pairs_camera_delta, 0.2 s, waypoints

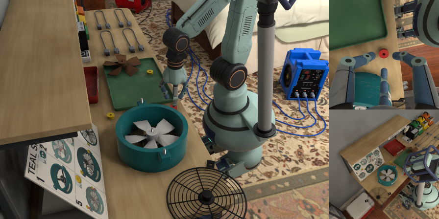R 38 -45 1206, -1 78 63, 89 29 -35, 44, tips 0 -30 146, 26 15 146, -26 15 147. Base. Camera 772, 1 -78 -62

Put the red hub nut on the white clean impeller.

position x=+0 y=+13 z=+10 rotation rx=+0.0 ry=+0.0 rz=+0.1 grip=-5 thumb thumb_x=+0 thumb_y=+5 thumb_z=+0 index index_x=-4 index_y=-2 index_z=+0 middle middle_x=+4 middle_y=-2 middle_z=+0 | base forward=+0 left=+0 turn_left=+0.0
